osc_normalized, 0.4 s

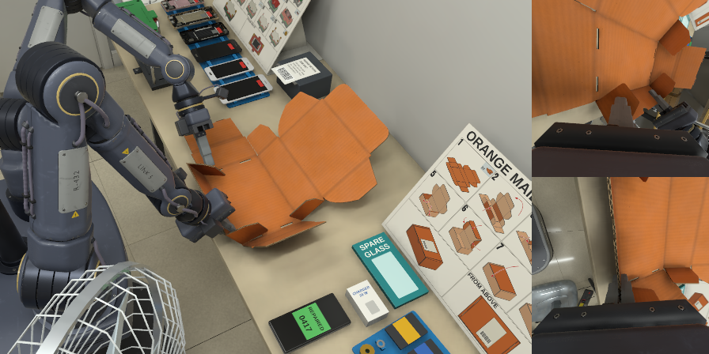R 394 -123 33, 53 1 -85, 85 1 53, 3. L 424 59 59, 1 -71 -71, 2 -71 71, 0. Base. Camera 149 -735 977, 31 57 -76, 90 -44 3

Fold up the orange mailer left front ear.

[-0.001, -0.005, 0.000, 0.000, 0.000, 0.000, 0.99, 0.017, 0.060, 0.002, 0.000, 0.000, 0.000, 1.00, 0.000, 0.000, 0.000]
